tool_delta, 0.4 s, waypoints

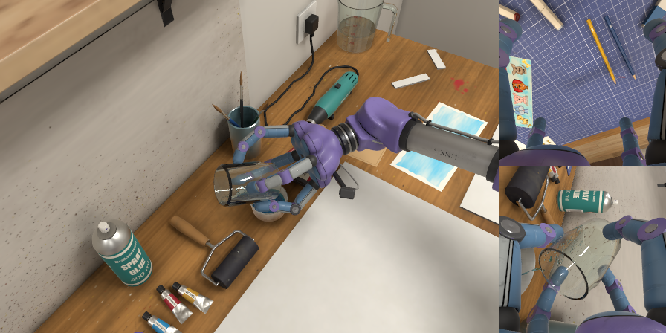R -45 630 445, -92 14 -36, -36 -70 62, 79, tips 0 -49 177, 50 0 178, 0 49 178, -48 0 177. L -304 616 -199, 0 100 0, 37 0 93, 195, tips 0 110 179, 110 0 179, 0 -110 179, -110 0 179. Camera 1508, -6 79 61, 100 8 0

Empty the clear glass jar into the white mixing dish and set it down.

R501501498496504500485t500518493i470503488m505471488r525498491 L500500500
